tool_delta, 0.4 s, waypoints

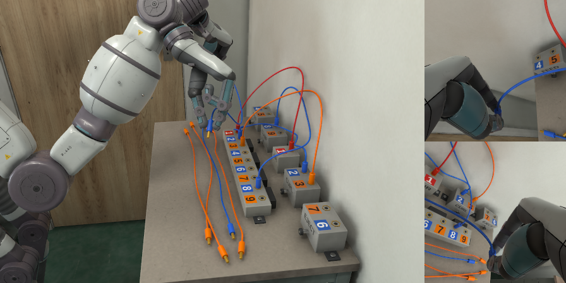R -11 320 689, -8 92 -38, 97 -1 -24, 0, tips 20 45 153, 24 72 156, 9 56 78. L -12 322 1101, -23 91 34, -79 3 -61, 0, tips 20 -44 153, 24 -72 156, 9 -56 78. Camera 1372, -1 47 88, 100 2 0

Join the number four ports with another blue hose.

R537516478503533502500t502508498i501491498m500500500 L519455485494533487500t502482494i503518494m500500500
